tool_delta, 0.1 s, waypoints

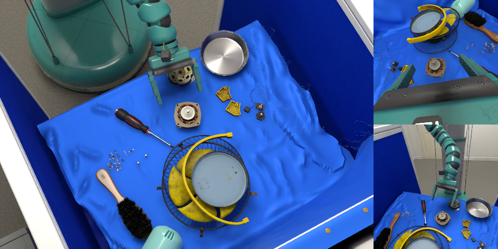R 14 1504 511, 27 56 -78, -94 -1 -34, 110. Camera 1638, 2 96 27, 100 -2 0

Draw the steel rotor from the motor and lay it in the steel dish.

R487487523508500496500
